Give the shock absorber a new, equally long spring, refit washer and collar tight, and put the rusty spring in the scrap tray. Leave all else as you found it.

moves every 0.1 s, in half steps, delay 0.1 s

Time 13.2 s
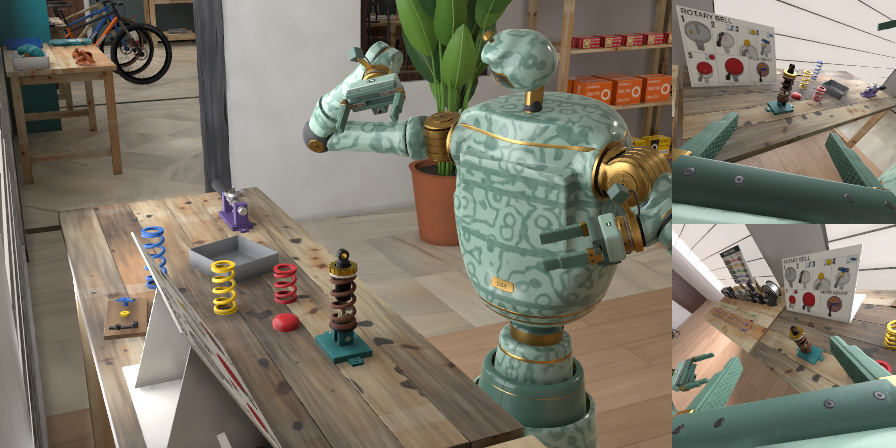C520 R513587652480545413410527535110e488612737 L588627573406530519519499598110e686662585

hold
R502494502e502492506 L502494500e506490500
R502480502e507474518 L502480502e516470499
R504464504e514456525 L502464502e522448498
R504452504e514446523 L502452504e524436498
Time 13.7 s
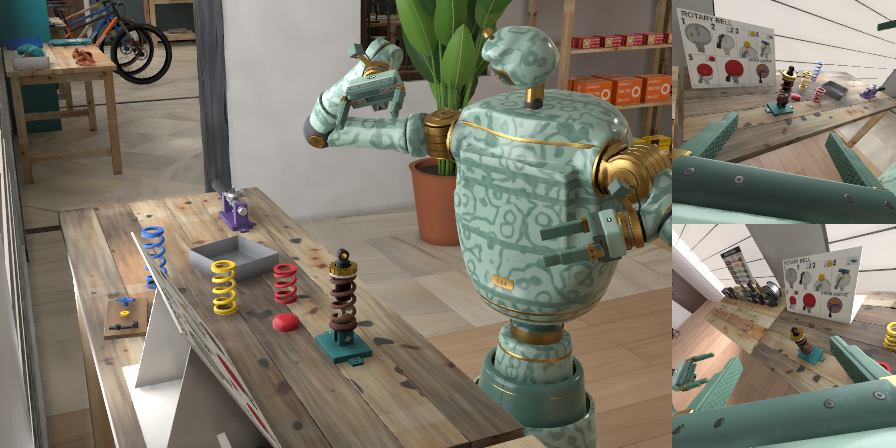C520 R514583652480545413410527535110e490607740 L589622573406530519519499598110e689656584

R502442502e513440515 L502444502e522428492
R500444500e511444511 L502446500e518434493
R500452500e511452511 L500452500e514440497
R500456500e511454511 L500454500e514442499
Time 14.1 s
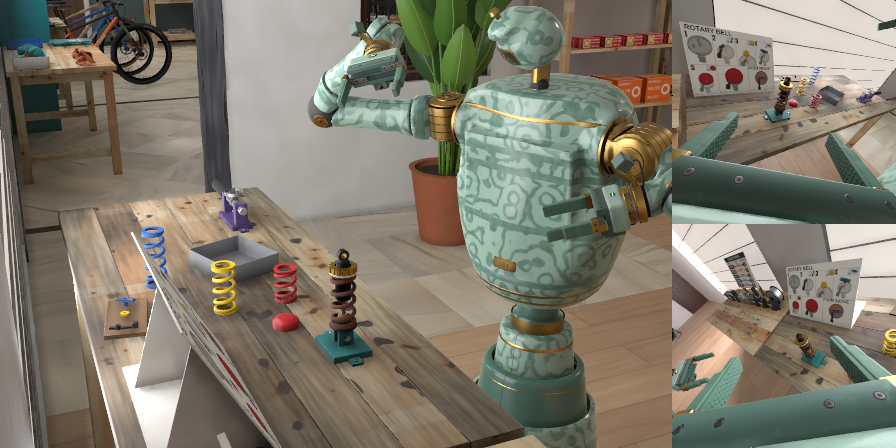C520 R514571652480545413410527535110e492595742 L589611574406530519519499598110e692641583

R500456500e509454511 L500456500e514442499
R500458500e509456511 L500460500e514442501
R498470498e511462515 L500470498e515448507
R498486498e509478513 Le512464505
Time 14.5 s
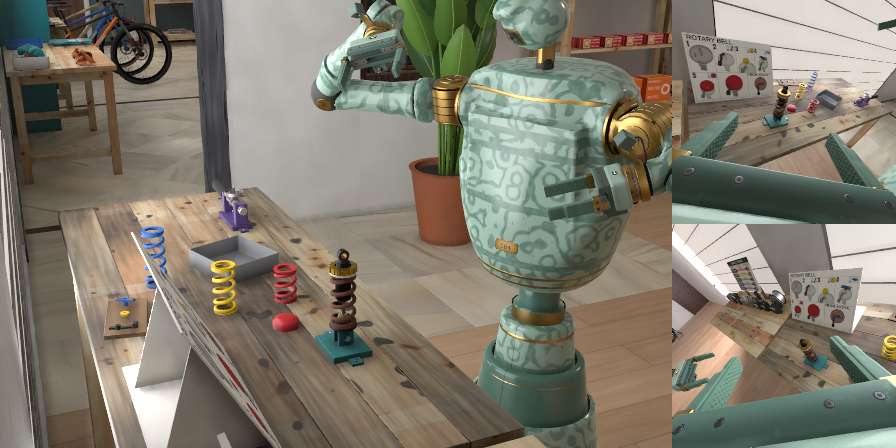C520 R513563652480545413410527535110e494586745 L589603573406530519519498598110e695629583

L500496500
hold
hold
hold
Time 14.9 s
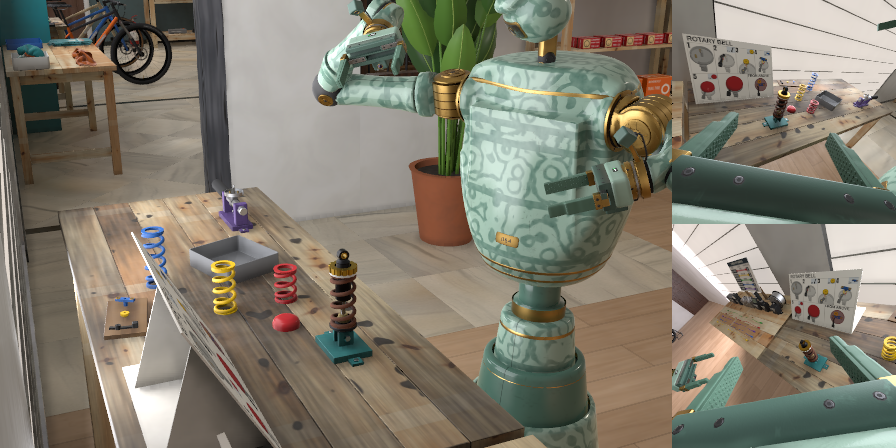C520 R513563651480545413410527535110e495585746 L588603573406530519519498598110e696627584

hold
L500496502
L494490504500502504500
L489480511501506512500e494500494
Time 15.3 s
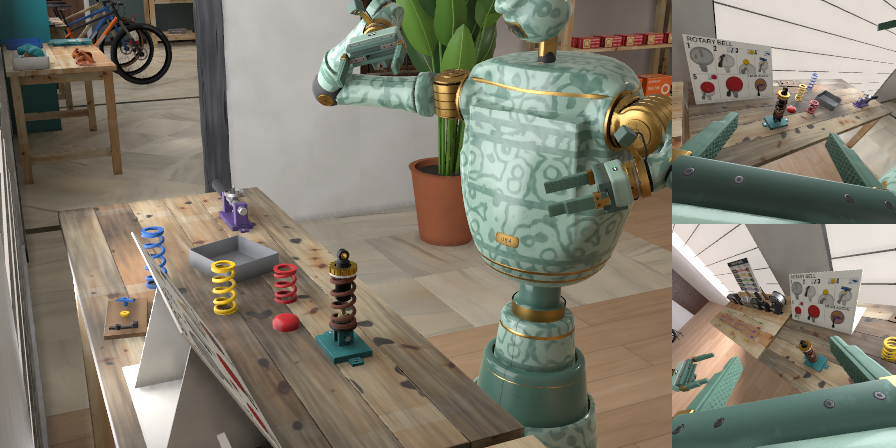C520 R513563652480545413410527535110e495585746 L588602574406529519520499598110e696627583

L483466517501510520500e491500493
L477454522504512526500e485500489
L474442524506512532500e481502487
L472428524509512537500e477502484
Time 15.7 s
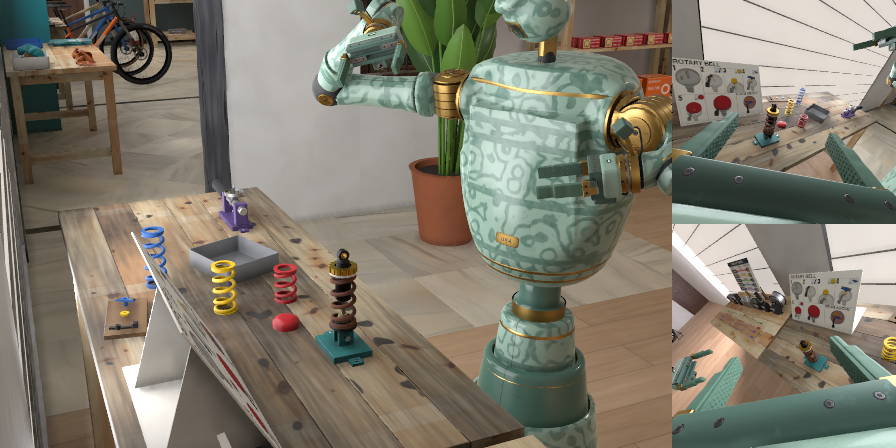C520 R513563652480545413410527535110e495584746 L583593578405511528528501596110e693627581

L473418522511512543500e473502480
L475410516515510545500e468502478
L476404508521504547500e466500476
L476404494525500546500e464498476
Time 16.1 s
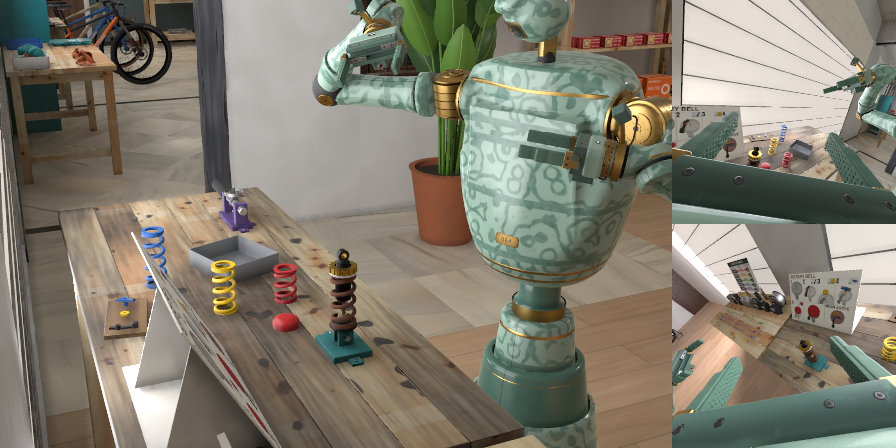C520 R513563652480545413410527535110e495584746 L578574581408478533534501594110e687627576

L474410478531494542500e460496475
L471420462537488536500e460492475
L464440448538482525500e460490473
L456464437541476513500
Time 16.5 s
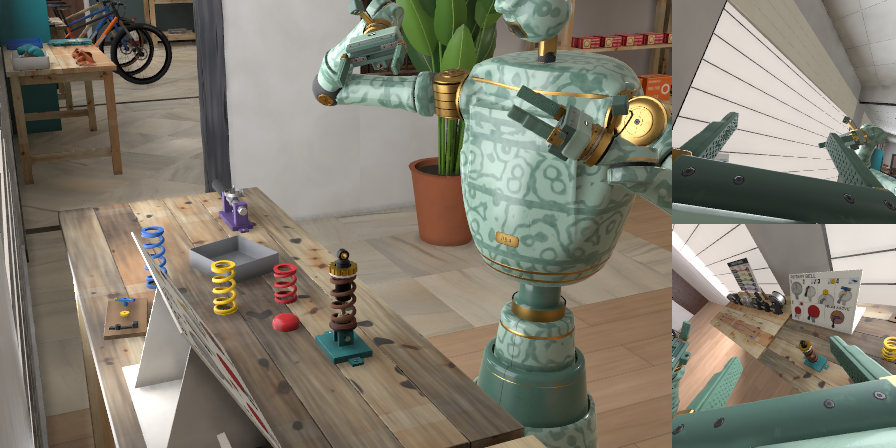C520 R513563652480545413410527535110e495584746 L571558573416449517528486595110e679624569

L447488429542470501500e460480473
L441514428539468487500e464474472
L435544428536468471500e464470472
L436570438531468460500e468468474
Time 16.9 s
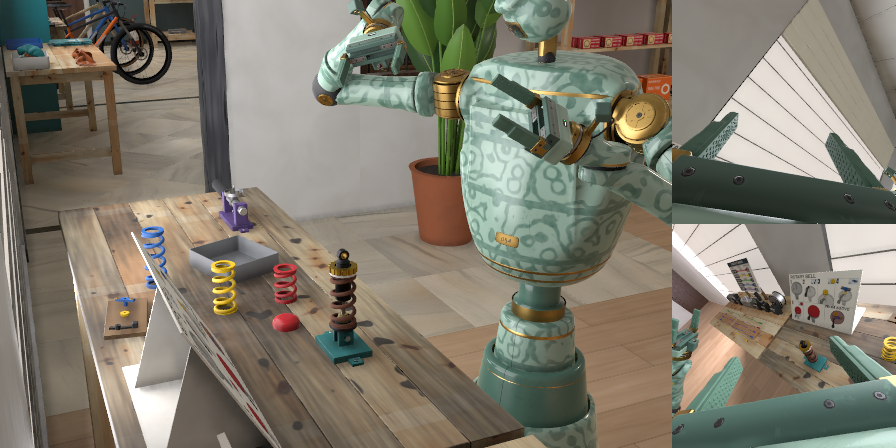C520 R513563652480545413410527535110e495584746 L559560558412455484505458590110e670619564

L440592448525468450500e470464476
L453608459518472441500e472462478
L468616472512476435500
L483618481505482431500
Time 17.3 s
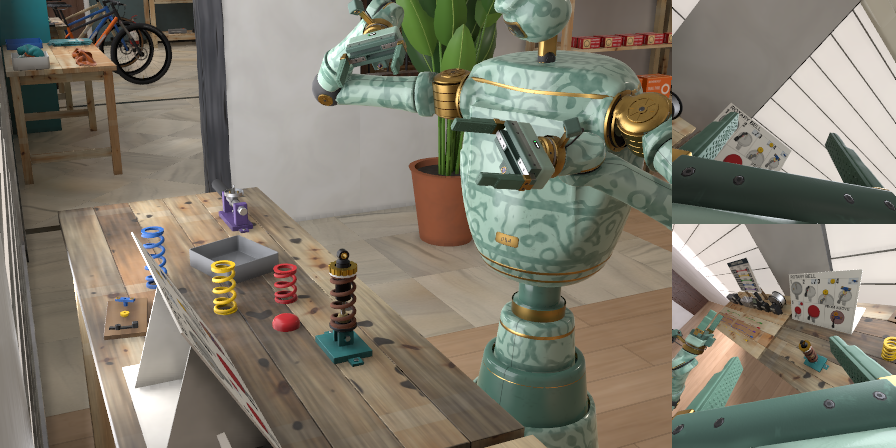C520 R513563652480545413410527535110e495584746 L548581549408495461468450581110e664613559

L497616488501486430500
L512608493499490432500
L522596498498496436500
L530580500496498442500e487470491
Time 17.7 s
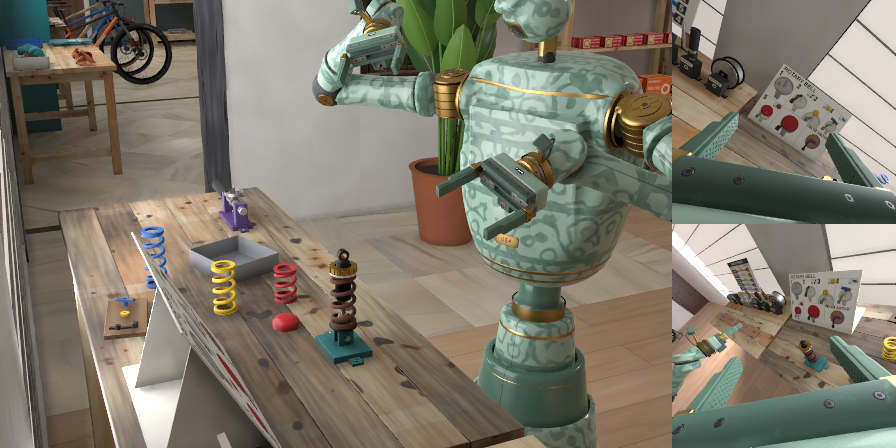C520 R513563652480545413410527535110e495584746 L550605547419538454443472578110e661606556

L534566500494500448500e489468491
L532550500495502456500e491474493
L528540498498502464500e494480494
L522526498498502474500
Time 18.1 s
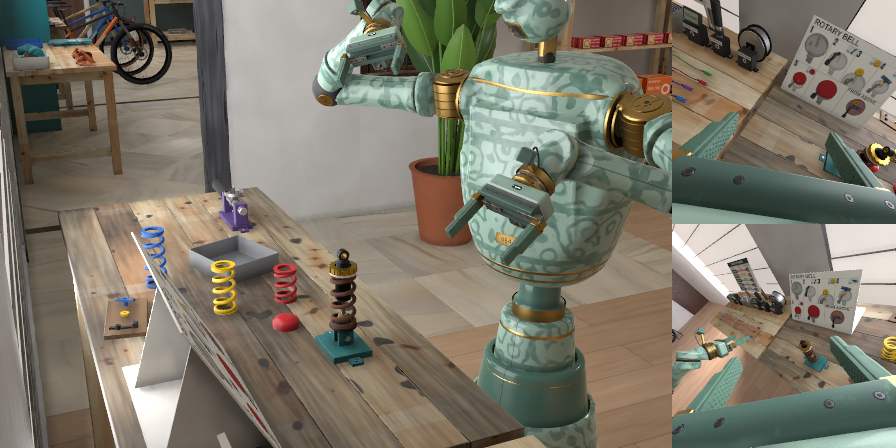C520 R513563652480545413410527535110e495584746 L556616547435561454438495579110e659600555

L516516501499502484500
L508506501499500492500
hold
hold
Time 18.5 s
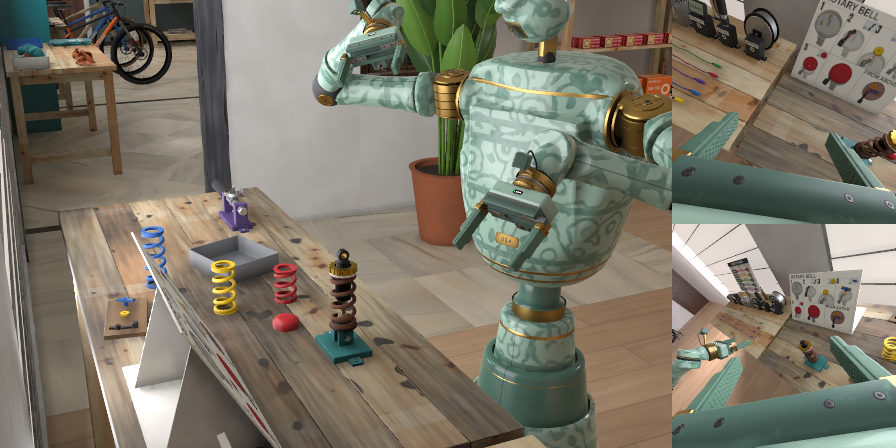C520 R513563652480545413410527535110e495584746 L558619547440565453439500579110e659599554

hold
R502500500500498498500
R506502498500498496500
R512502493499496492500
R519504489501492486500e495504492 L500500500
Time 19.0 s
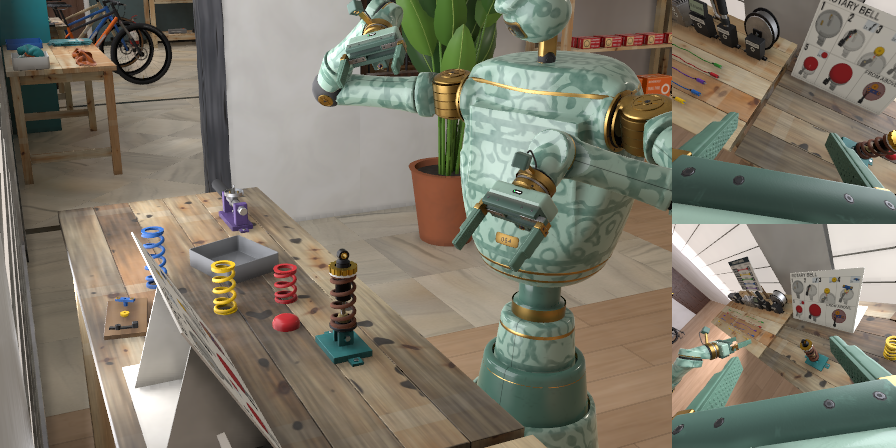C520 R514563651482545413410529534110e494585745 L558619547440565454439500579110e659599554

R525506486501488480500e498502494
R531506484500486476500e497502492
R537504483500484470500e497504486
R543502483500482464500e497508482
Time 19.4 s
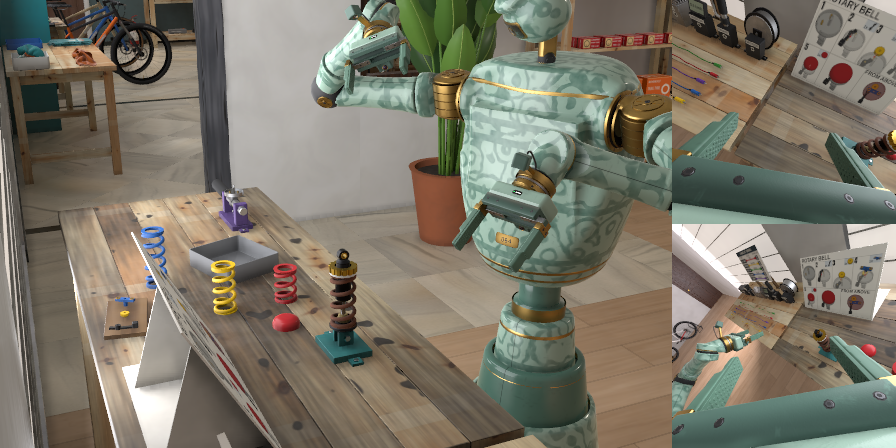C520 R520564648497547412413543526110e494586743 L558619547440565454439500579110e659599554

R549500481501482458500e493514482
R553494480501480452500e494510476
R555486482500478448500e494512478
R557480484502478440500e494516478
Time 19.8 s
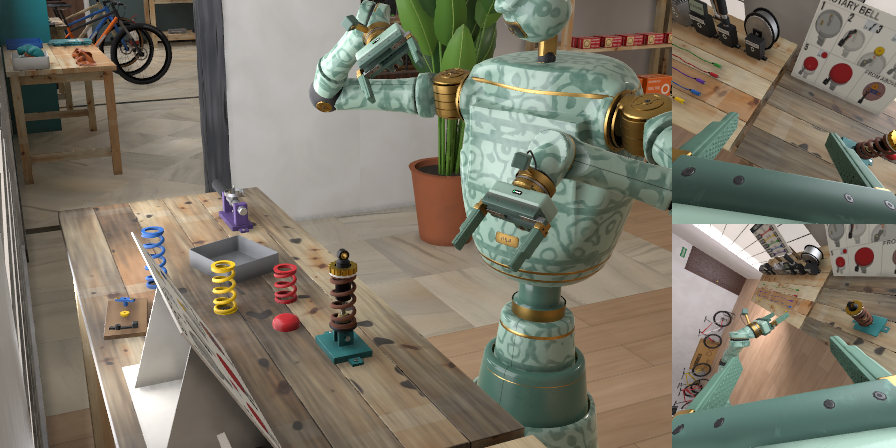C520 R530564644524544414429568515110e492588738 L558619547440565454439500579110e659600554

R557472484503478434500e494518476
R553462484505476427500e496516472
R543450487509478423500e496518470
R533440486512478415500e496520468
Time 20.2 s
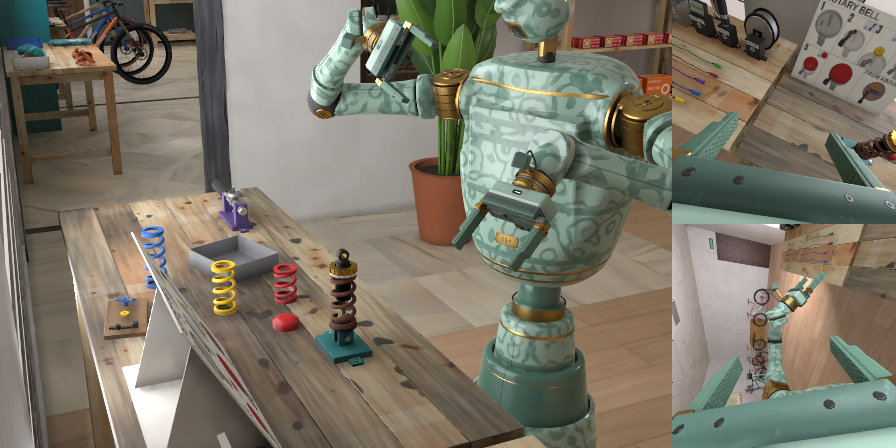C520 R541557640556527422468594509110e491591732 L558619547440565454439500579110e659599554

R521432483514478409500e498520464
R502424478517480403500e498524466
R482424471521480400500e500526464
R461428463525482396500e501528462
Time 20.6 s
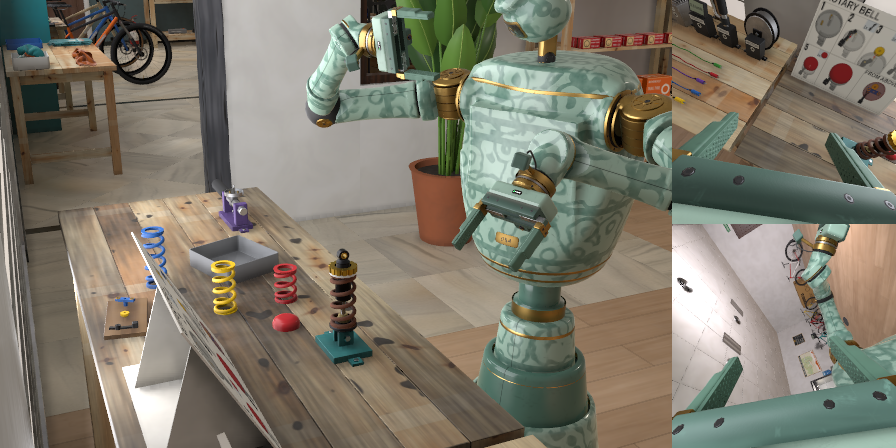C520 R544542636574490433532592522110e491595725 L558619547440565454439500579110e659600554

R439436452529482394500e503530462
R420452441535482391500e505532460
R403472427538482387500e507532459
R390498413544482385500e507532461
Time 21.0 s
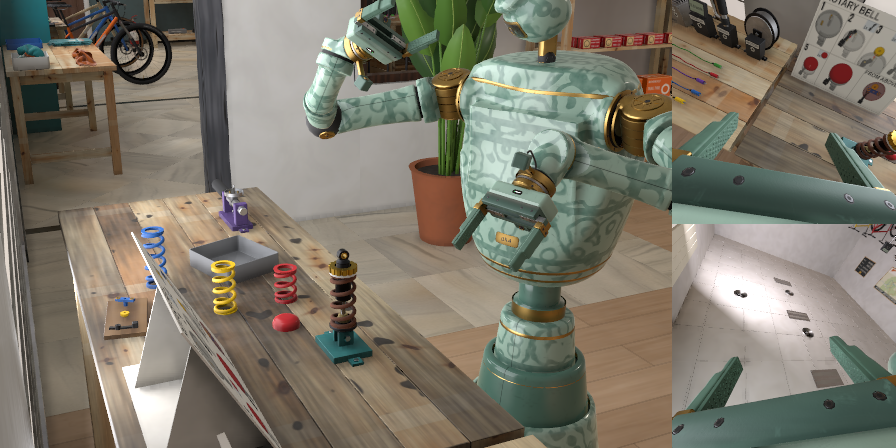C520 R530530625559451436581537546110e492601717 L558619547440565453439500579110e659599554

R383528402548482382500e509532459
R387560396550482382500e513534459
R396594389554480382500
R414624390556480386500
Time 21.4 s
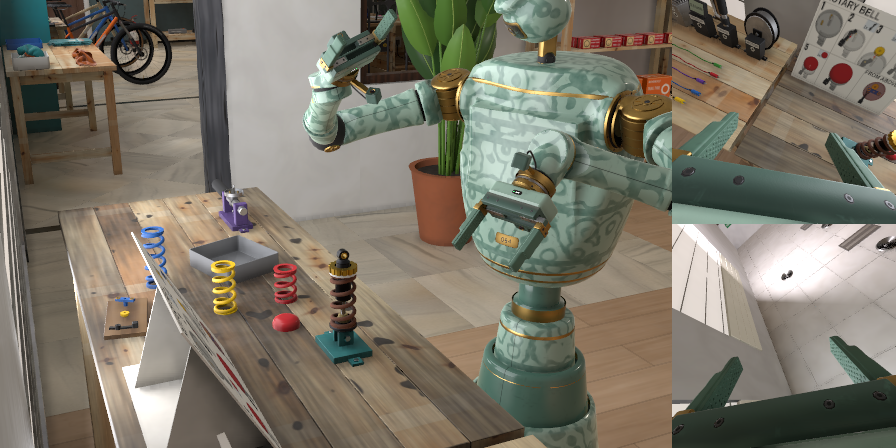C520 R506538604521442421566449555110e494607708 L558619547440565453439500579110e659599554

R435652394560482388500
R461674400562482387500e519534463
R490688410565482391500e523538458
R519694427567482397500e525532458
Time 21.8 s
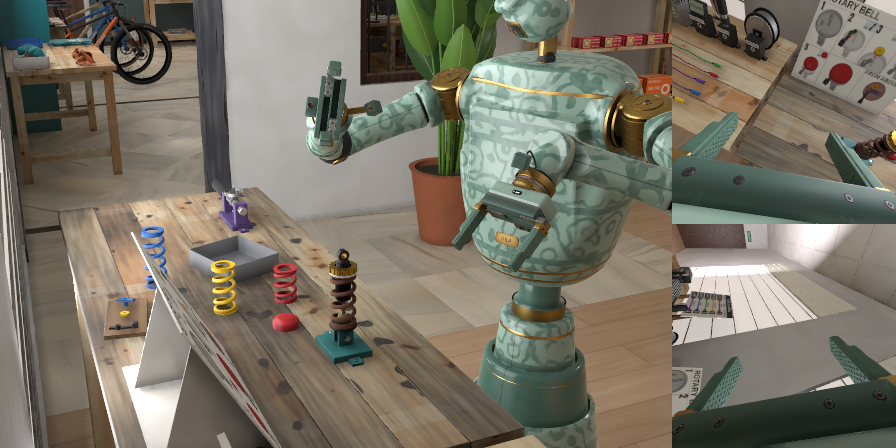C520 R494571581498475403493404525110e498613700 L558619547440565453439500579110e659600554

R544698441573482403500e523522456
R561688460578484416500e523512452
R567660481578486440500e519498451
R562626500574486463500e513484451
